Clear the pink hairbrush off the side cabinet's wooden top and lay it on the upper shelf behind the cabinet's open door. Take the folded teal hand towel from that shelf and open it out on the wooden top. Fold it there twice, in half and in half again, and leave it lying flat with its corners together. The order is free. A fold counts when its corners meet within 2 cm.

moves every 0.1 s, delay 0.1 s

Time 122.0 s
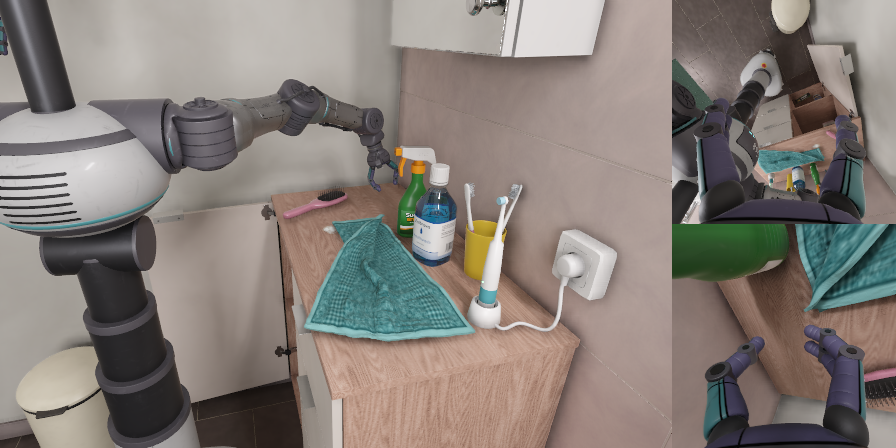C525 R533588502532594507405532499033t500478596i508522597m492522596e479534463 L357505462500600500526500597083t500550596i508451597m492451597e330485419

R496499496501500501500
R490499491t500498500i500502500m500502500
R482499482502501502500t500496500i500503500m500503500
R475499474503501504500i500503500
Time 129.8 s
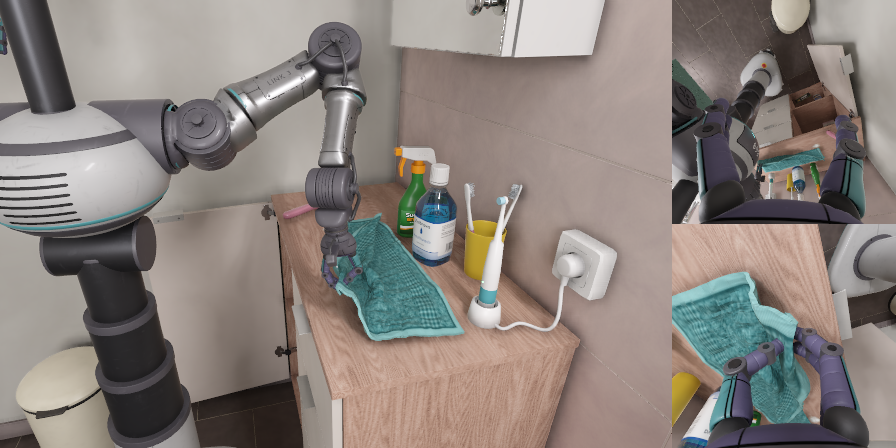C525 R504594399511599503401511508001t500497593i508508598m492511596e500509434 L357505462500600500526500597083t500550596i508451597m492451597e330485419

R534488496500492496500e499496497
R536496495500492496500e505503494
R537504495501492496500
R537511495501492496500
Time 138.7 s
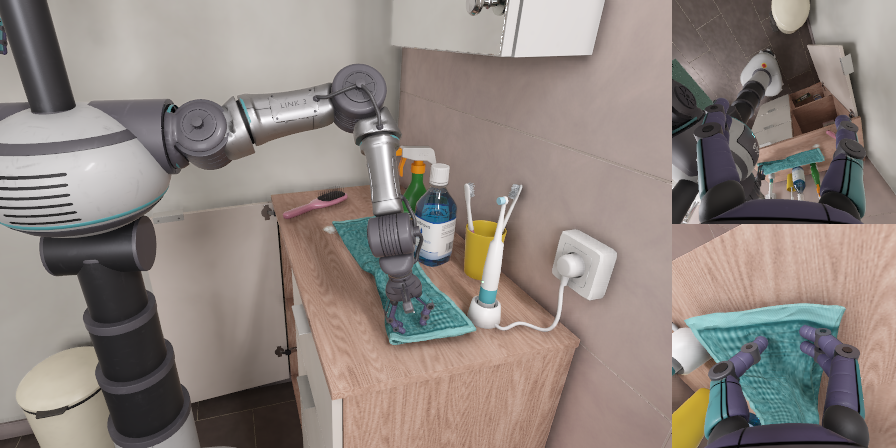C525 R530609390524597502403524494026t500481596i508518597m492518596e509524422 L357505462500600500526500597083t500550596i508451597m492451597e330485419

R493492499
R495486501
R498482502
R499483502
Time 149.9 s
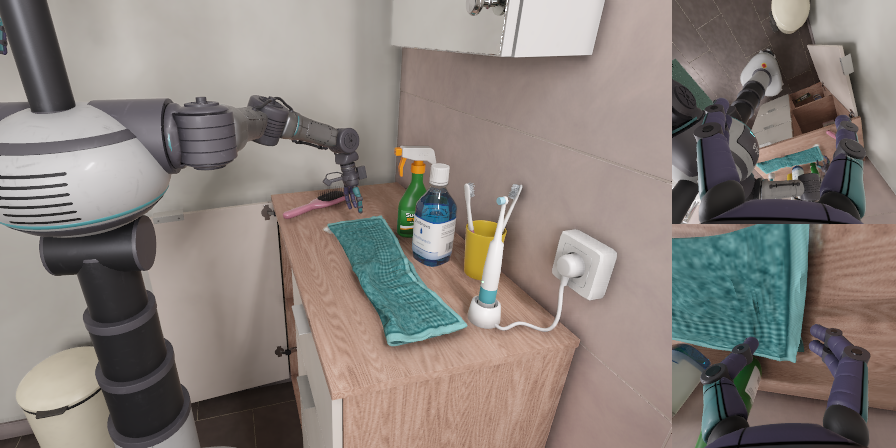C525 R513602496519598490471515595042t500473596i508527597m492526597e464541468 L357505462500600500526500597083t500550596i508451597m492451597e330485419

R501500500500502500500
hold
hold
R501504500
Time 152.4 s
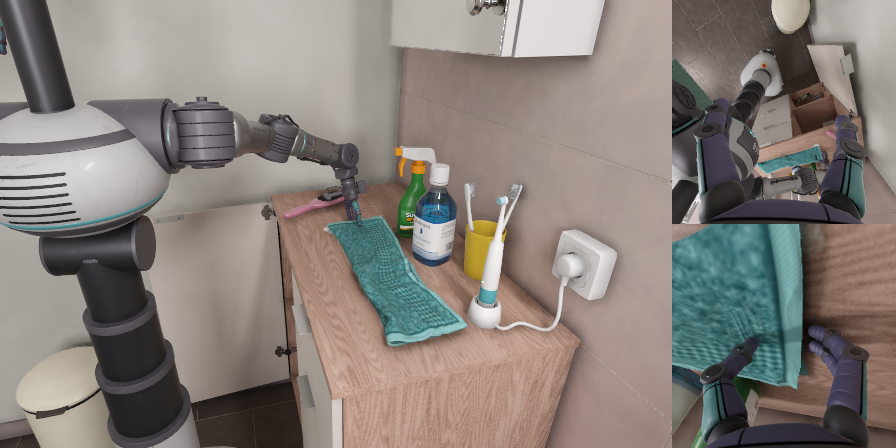C525 R513611496520597486476519595041t500473596i508525596m492526597e469549465 L357505462500600500526500597083t500550596i508451597m492451597e330485419

R500504496497500500500t500512498i500491499m500491498
R501504495495500499500t500524492i500480496m500481495
R501503494495500498500t500533482i500470490m500472489
R501501495495500498500t500528482i500473489m500474489
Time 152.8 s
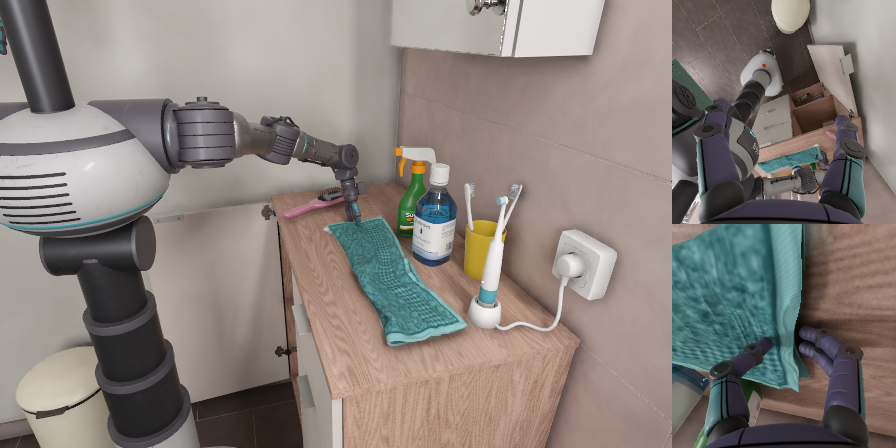C525 R514612495520596482477523595012t500490592i508514594m492513594e470550465 L357505462500600500526500597083t500550596i508451597m492451597e330485419

R500500496495500499500t500514493i500484494m500485495
R501500496496500499500t500507499i500491498m500492499
R502499497t500501502i500497500m500497500
R501499497499500500500t500495504i500501502m500501502
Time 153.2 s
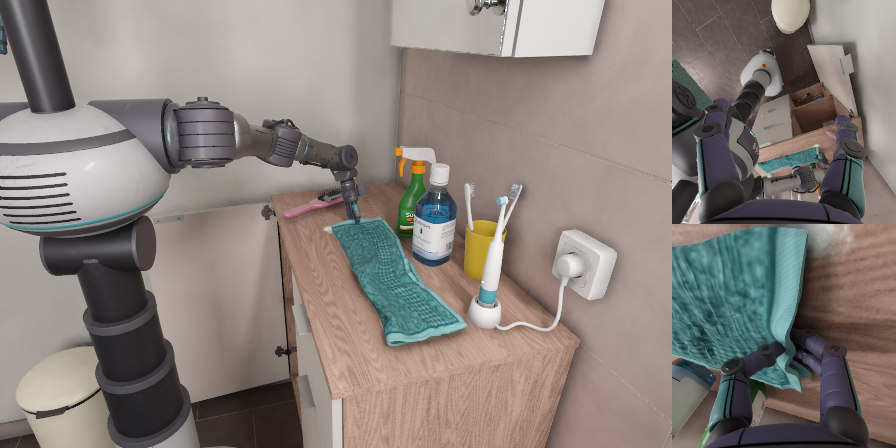C525 R514612493522595476477528593000t500497591i508506594m492507594e471552464 L357505462500600500526500597083t500550596i508451597m492451597e330485419

R500499497t500497503i500499501m500499501
R500499497t500503500i500494498m500494498
R501499497t500510495i500489495m500489495
R501499497t500510495i500489495m500489495
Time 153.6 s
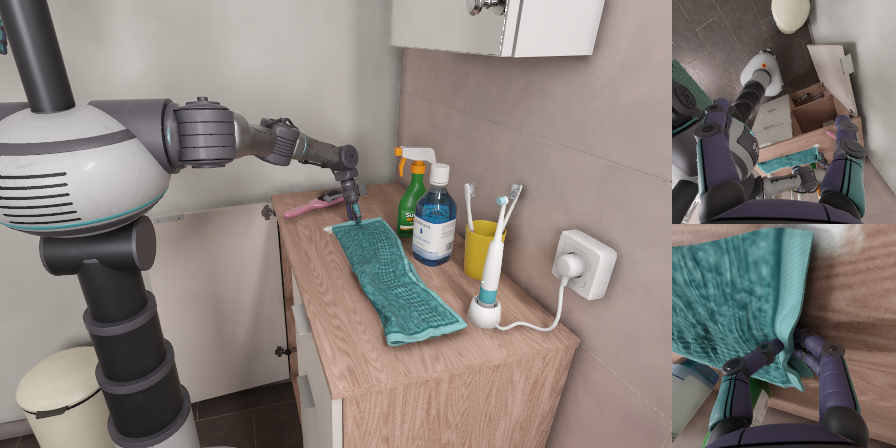C525 R514612492522595476477529593000t500496593i508506596m492506595e469551465 L357505462500600500526500597083t500550596i508451597m492451597e330485419

Rt500510495i500489495
R500500499
R500499499m500490496
R500493499
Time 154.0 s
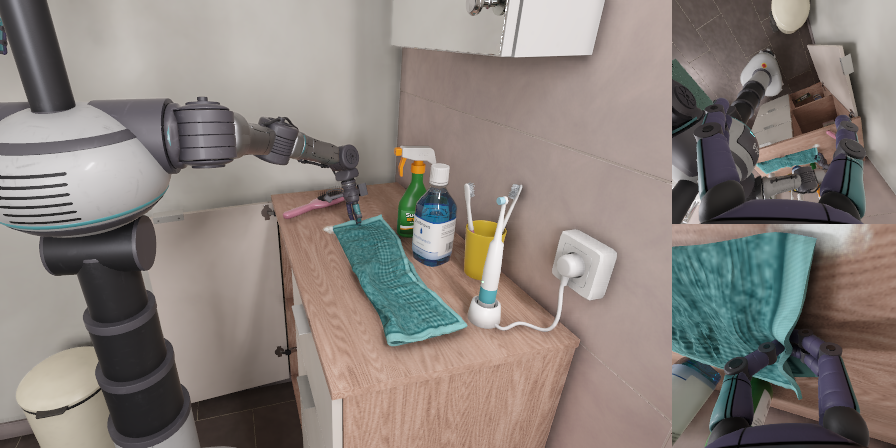C525 R514612491522595476477529593000t500497593i508504595m492506595e469551465 L357505462500600500526500597083t500550596i508451597m492451597e330485419

R501486499502500500500m500489495
R501478495508501501500t500510494
R501476491512502501500i500490495e480466510
R500484492509502500500
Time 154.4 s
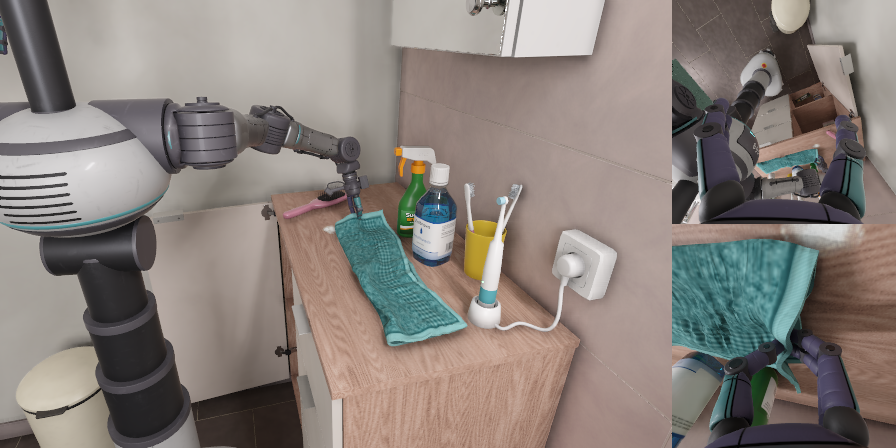C525 R515605490521596483478522595000t500497593i508504595m492505595e464545467 L357505462500600500526500597083t500550596i508451597m492451597e330485419

R500494496
hold
hold
hold
R499503504500499501500
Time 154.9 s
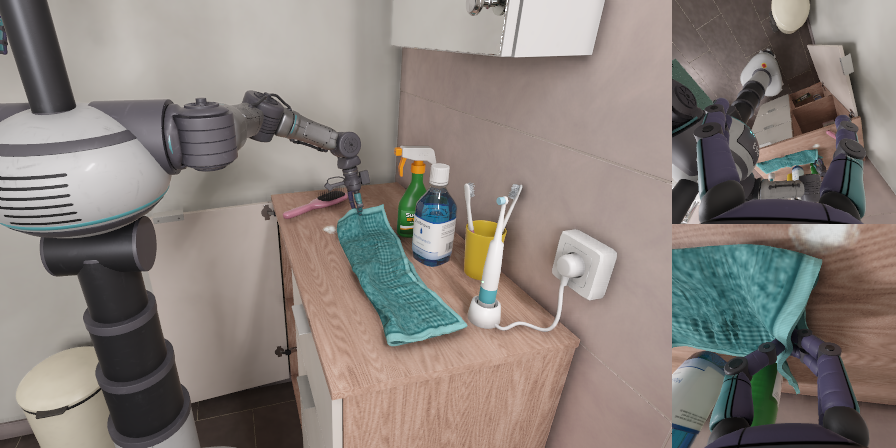C525 R515602489521597488479517596000t500497593i508504595m492505595e461539469 L357505462500600500526500597083t500550596i508451597m492451597e330485419

R498508508501499502500
R498512511501499502500
R498513512501498501500
R498512509
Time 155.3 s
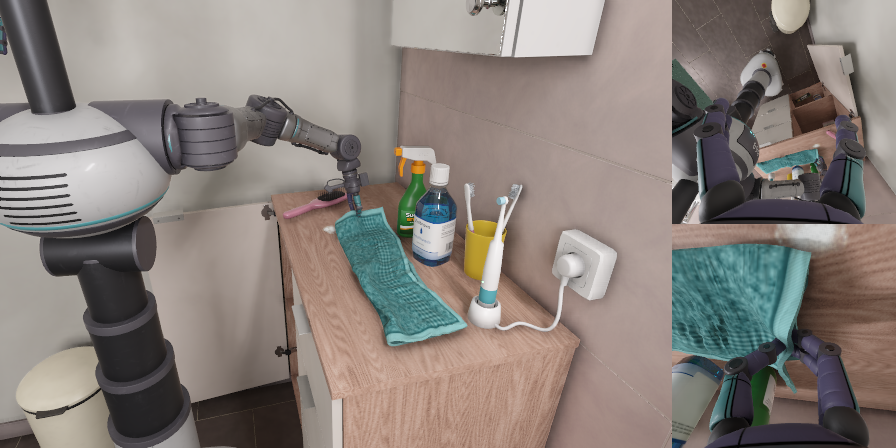C525 R514605492519598489477515596000t500497593i508504595m492505595e463541468 L357505462500600500526500597083t500550596i508451597m492451597e330485419

R498509506
R499505503
hold
R500500500
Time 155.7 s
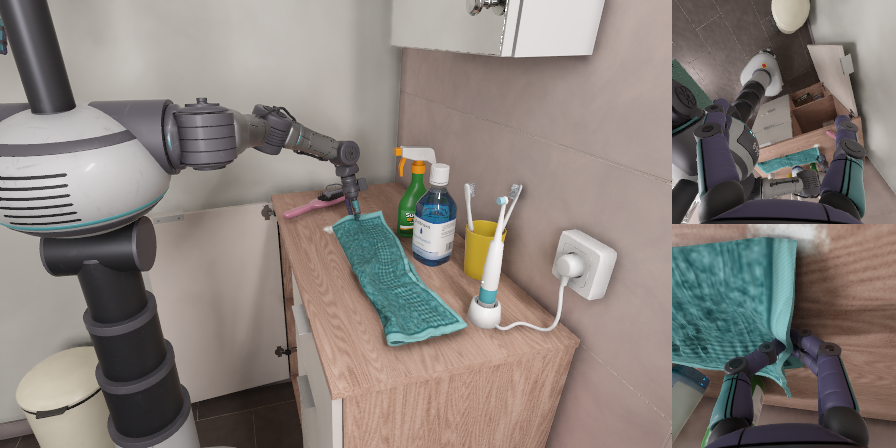C525 R513609495519598490476515596000t500497593i508504595m492505595e465545467 L357505462500600500526500597083t500550596i508451597m492451597e330485419

hold
Rt500510495
R500499500501500501500t500501499i500500499m500498499
R500499500501500502500t500482504i500517503m500516503
R501500499501500502500t500469504i500529502m500527502
R501500498501500501500t500470502i500528501m500527501
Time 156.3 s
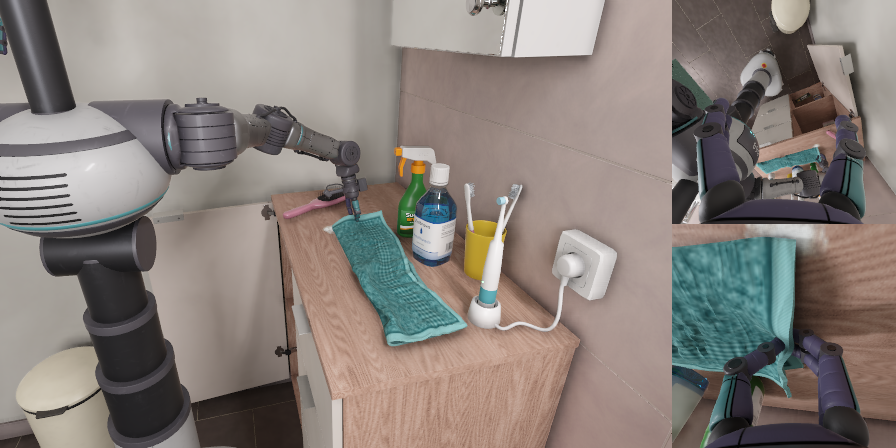C525 R513609495518598490476514596003t500494594i508507596m492508596e466545467 L357505462500600500526500597083t500550596i508451597m492451597e330485419

R500499497t500482499i500518499m500517499
R500499497
R501499497
R501500496
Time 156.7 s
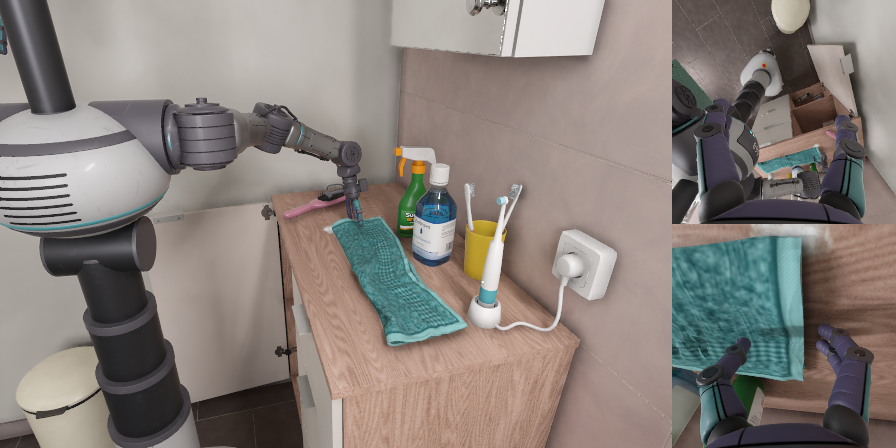C525 R514609494517598491476513596057t500465596i508534597m492534597e466544467 L357505462500600500526500597083t500550596i508451597m492451597e330485419

R500500496
R500499497
R501499497
R501499497
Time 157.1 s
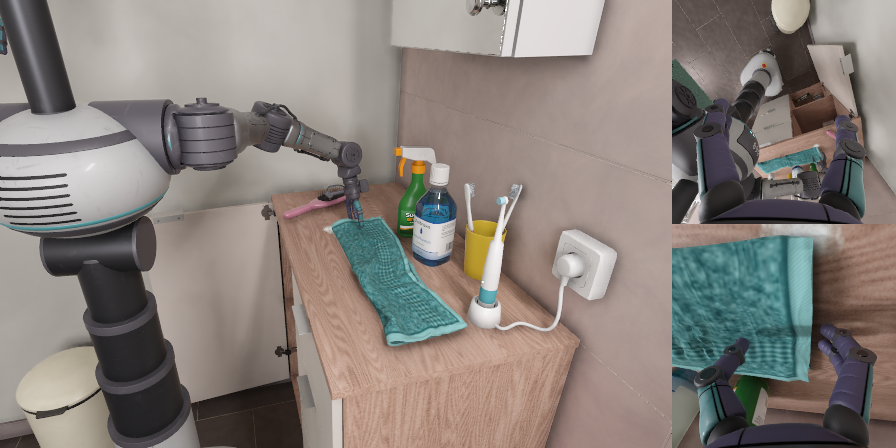C525 R514609493517598491476513596058t500465596i508535597m492534597e465544468 L357505462500600500526500597083t500550596i508451597m492451597e330485419

R501499497
R500499497
R500500496
R501500496
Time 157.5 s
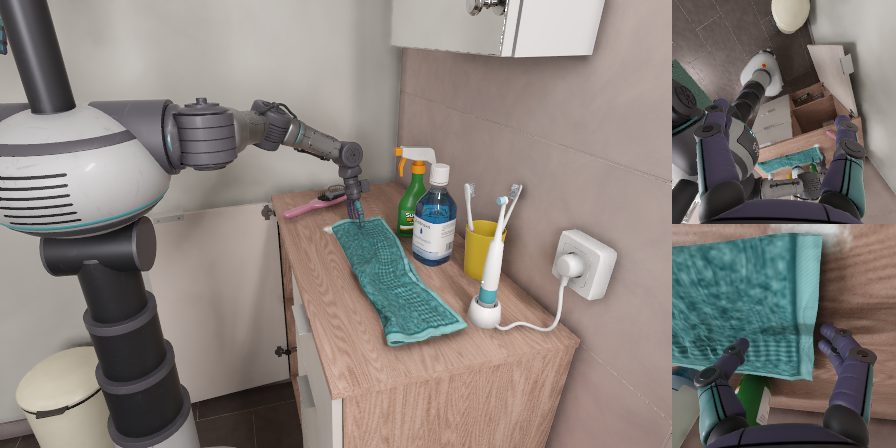C525 R514609491517598491476513596058t500465596i508535597m492534597e465543468 L357505462500600500526500597083t500550596i508451597m492451597e330485419

R501499497
R501499497
hold
hold
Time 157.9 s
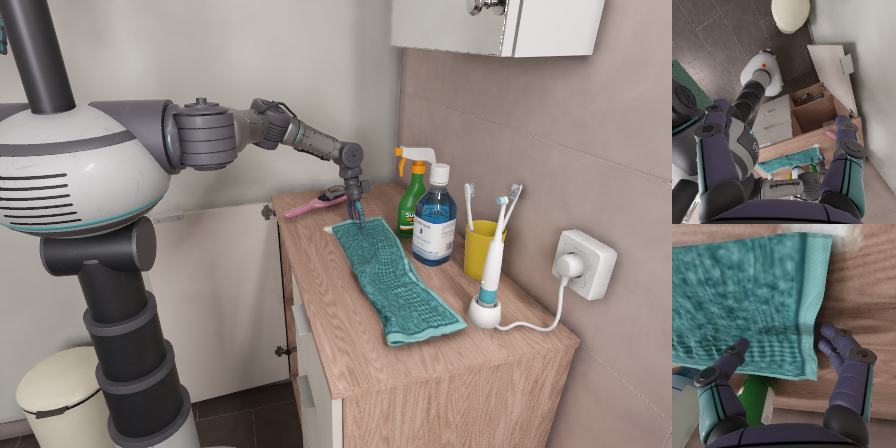C525 R515609490517598491476513596058t500465596i508535597m492534597e464542468 L357505462500600500526500597083t500550596i508451597m492451597e330485419

R500504500
R500508500
R500509500
R500508500
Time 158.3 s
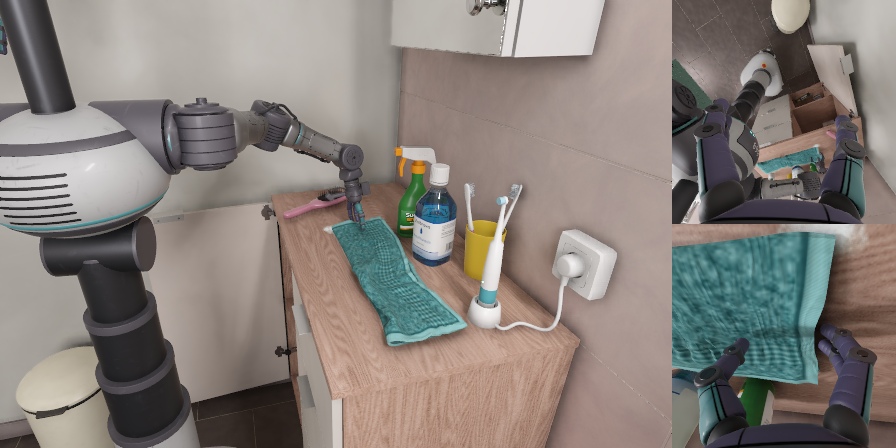C525 R514610490517598491476513596058t500465596i508535597m492534597e465544468 L357505462500600500526500597083t500550596i508451597m492451597e330485419

R500505500
R500505499
hold
hold
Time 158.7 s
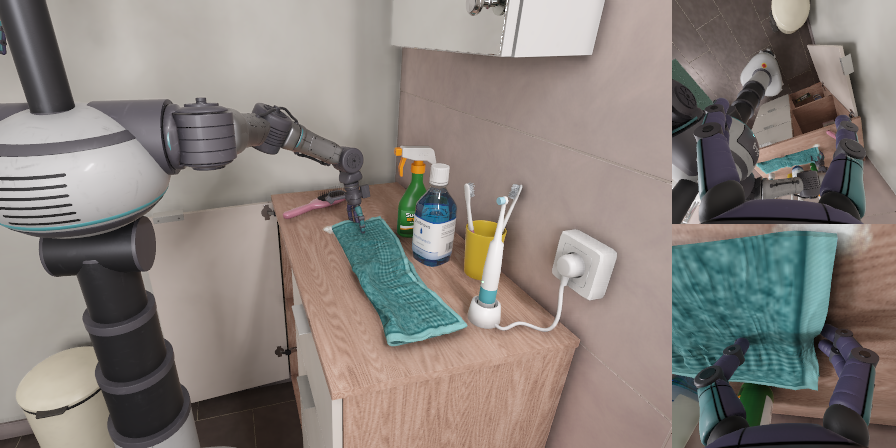C525 R514612490517598492476512596058t500465596i508534596m492534597e465545467 L357505462500600500526500597083t500550596i508451597m492451597e330485419

R500504499498500500500i500501502
R500505498497500500500t500503501i500498502m500499500
R500505497497500499500t500504500i500496501
R501505496496500499500t500513500i500489501m500492500
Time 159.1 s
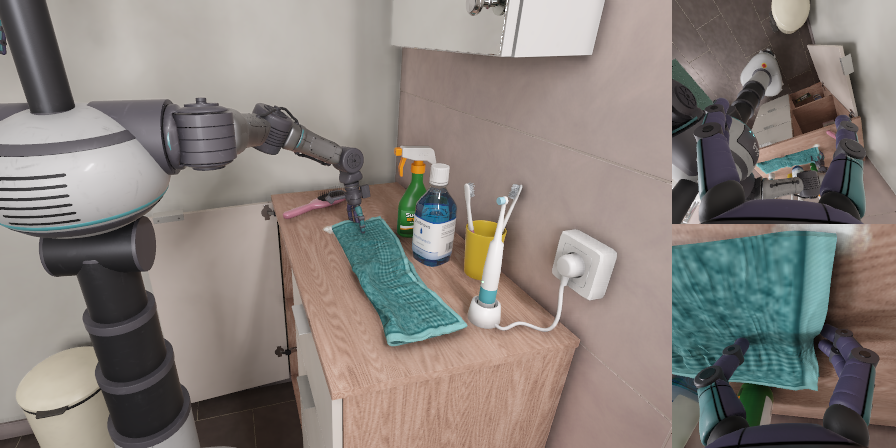C525 R514612490516598492476512596058t500465596i508534596m492534597e465545467 L357505462500600500526500597083t500550596i508451597m492451597e330485419

R501505495496500499500t500525495i500478499m500482498
R501505494496500499500t500535486i500467494m500472494
R501505494496500499500t500534480i500460489m500469489
R501503495496500499500t500522486i500472490m500478491
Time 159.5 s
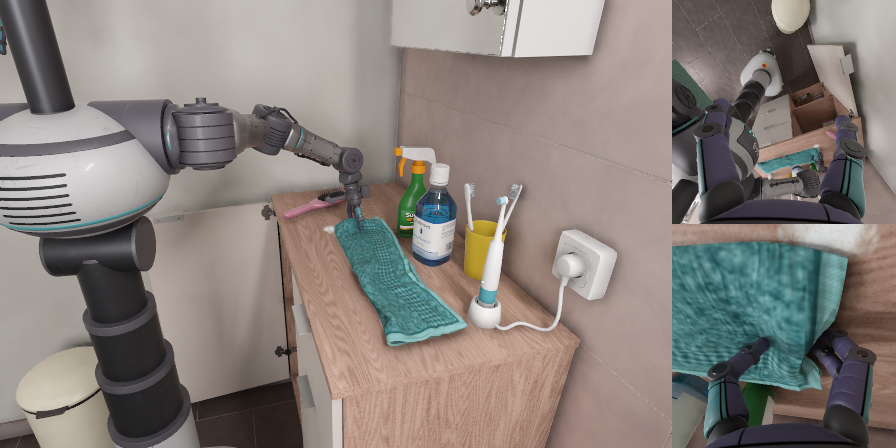C525 R515612489517598489476515596019t500489592i508521595m492518595e465546467 L357505462500600500526500597083t500550596i508451597m492451597e330485419

R501500496496500499500t500508496i500488496m500489496
R500500497497500499500t500496504i500498501m500499501
R501500497497500499500t500484508i500509504m500508503
R501501496496500499500i500507503m500506502
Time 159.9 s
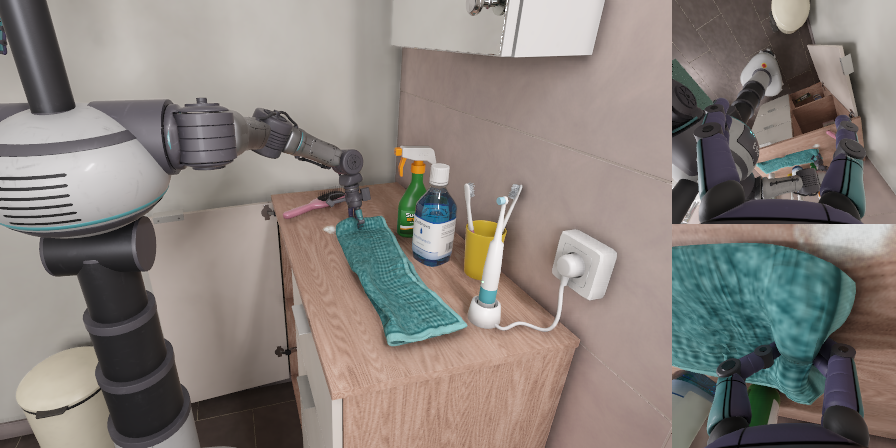C525 R515613487518597484476520595005t500495589i508511593m492512594e465547467 L357505462500600500526500597083t500550596i508451597m492451597e330485419

R501502496495500499500t500485505i500508503m500506502
R501503496495500499500t500495502i500503503m500501501
R501503495495500499500t500504499i500500501m500498500
R502504495495500499500t500517494i500492499m500490497
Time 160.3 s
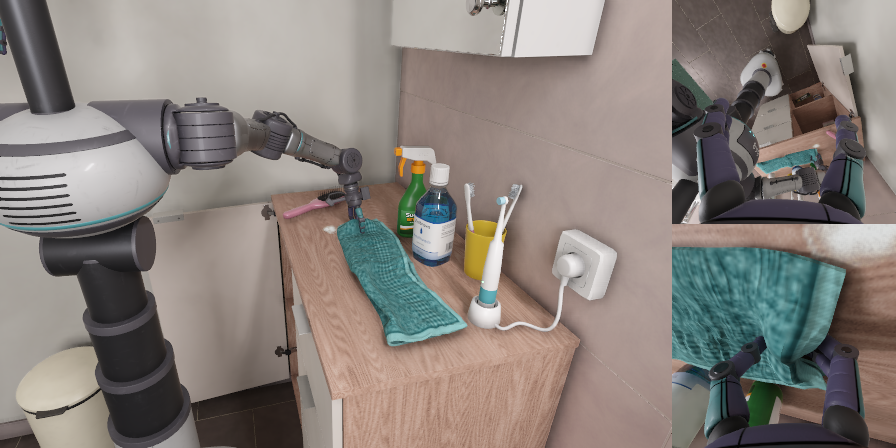C525 R515612486520595478476527593024t500481596i508515595m492517596e465548467 L357505462500600500526500597083t500550596i508451597m492451597e330485419

R502503495t500527486i500484494m500481493
R501501496t500531477i500477489m500475487
R500500497i500479489m500477488
R501499497t500523483i500481491m500479490
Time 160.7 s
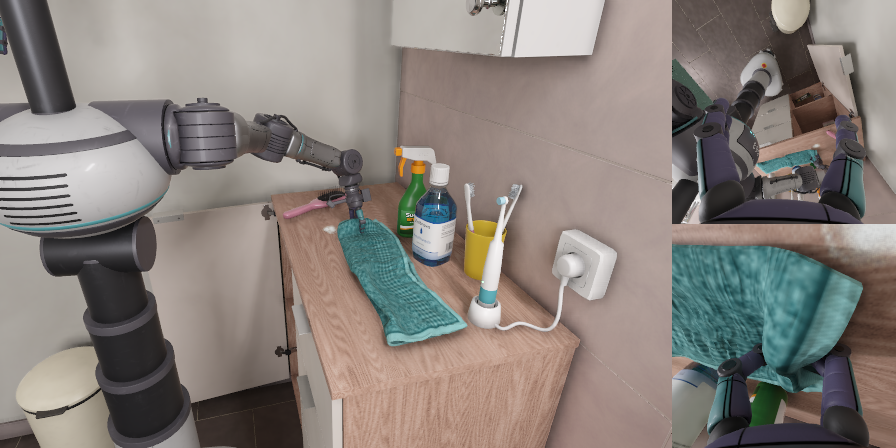C525 R516613485521594474477530592004t500493592i508508593m492509594e466549466 L357505462500600500526500597083t500550596i508451597m492451597e330485419

R501499497t500517489i500486494m500484493
R501500498t500511495i500492497m500489496
Ri500491496 L500500500
R500500499t500514492i500488494m500485493
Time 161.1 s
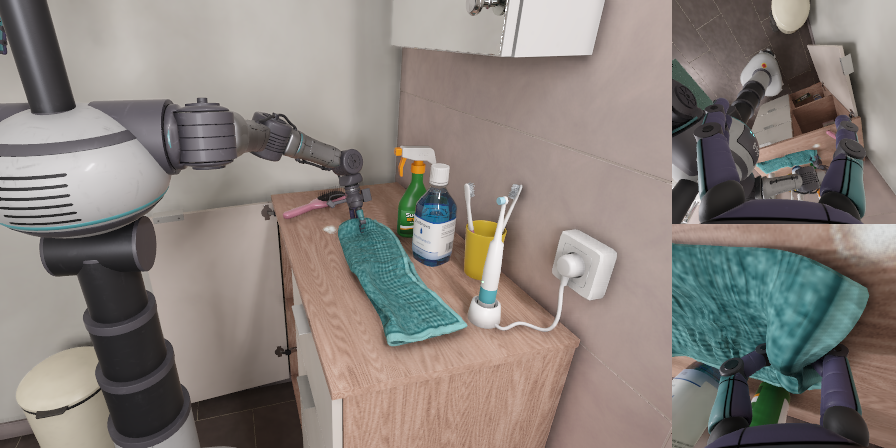C525 R516612484521594474477530592003t500495592i508508595m492510596e465549467 L357505462500600500526500597083t500550596i508451597m492451597e330485419

R500495499t500517489i500484492m500482491
R500489498t500520486i500482490m500480489
R500484498503501500500t500519487i500483491
R500481497506501500500t500513493i500488495m500485494
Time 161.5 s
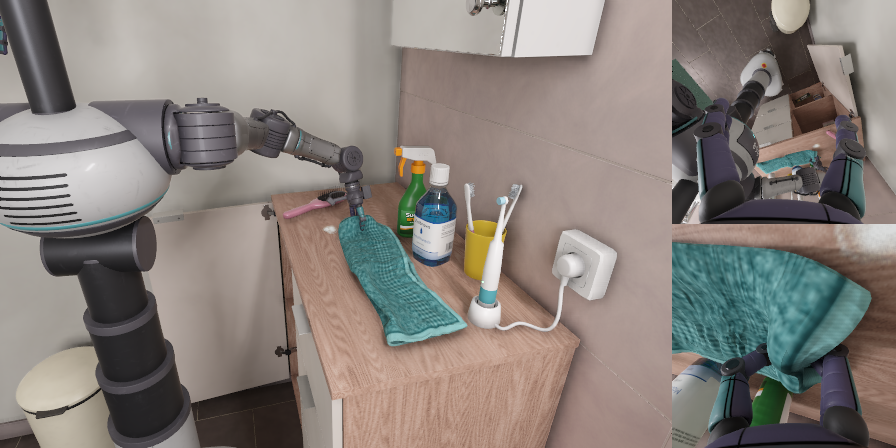C525 R516608483521595476477529593002t500496592i508508595m492510596e463545468 L357505462500600500526500597083t500550596i508451597m492451597e330485419

R501479495509501500500t500509496i500491497m500488496
R501479494511502500500i500490496m500488495
R500487495t500510495
R500495498503500499500i500489495m500487494
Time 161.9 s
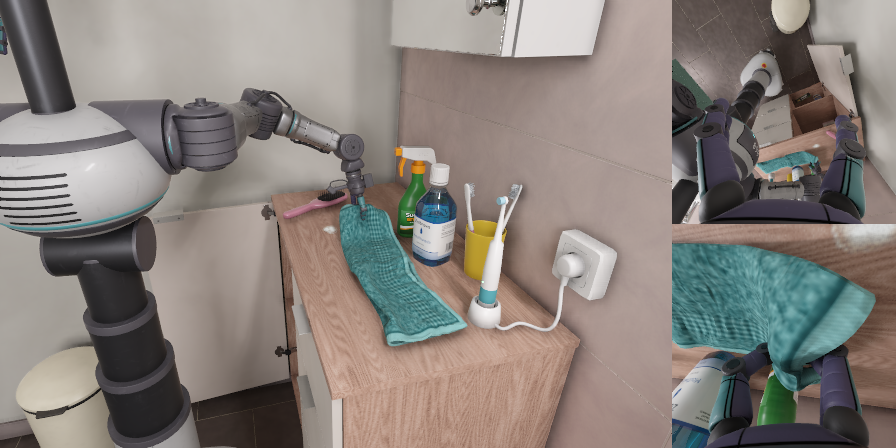C525 R516601481520597487479517596003t500495593i508509595m492510597e460536469 L357505462500600500526500597083t500550596i508451597m492451597e330485419

R500499500
R500500500500500500500e502497500
R500500500
hold
